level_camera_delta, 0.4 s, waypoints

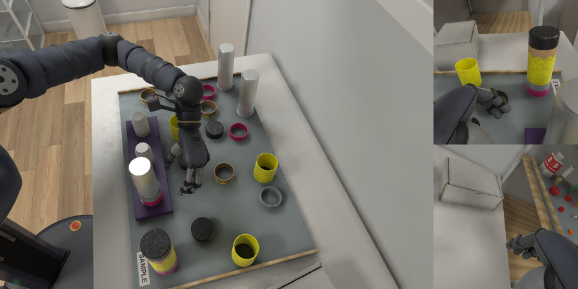R -158 519 -69, 0 100 0, 98 0 -22, 96, tips 15 -12 123, 21 106 124, 4 106 125, -13 107 122, -28 104 102. L -89 660 347, -42 85 -30, -58 0 82, 68, tips 15 -5 124, 24 -88 126, 6 -88 125, -10 -40 63, -22 -40 56. Base. Camera 772, 2 83 56, 100 -2 0

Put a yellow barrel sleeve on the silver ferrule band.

R500500499500500500500 L612489404502510496501t500499500i500500500m500500500r500500503l500500503 B500500500
